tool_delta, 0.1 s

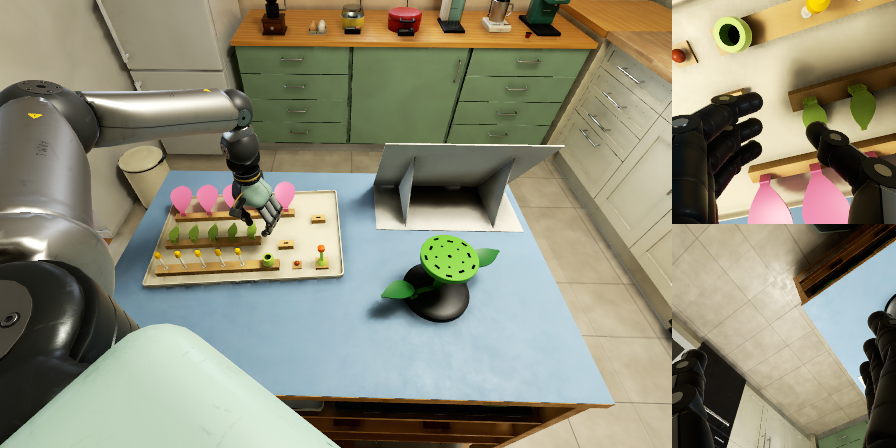R 539 238 54, 0 100 0, -83 0 55, 126, tips 0 -75 145, 23 74 147, 0 74 147, -23 74 147. L -200 630 573, -1 100 -2, -96 0 30, 35, tips 0 28 145, 23 -26 146, 0 -26 147, -23 -26 146. Base. Head 34 48. Camera 719, 0 74 67, 100 0 0

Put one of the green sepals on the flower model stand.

R500500500 L495525507500498471500t500499500i500500500m500500499r500500500 B500500500 E500500
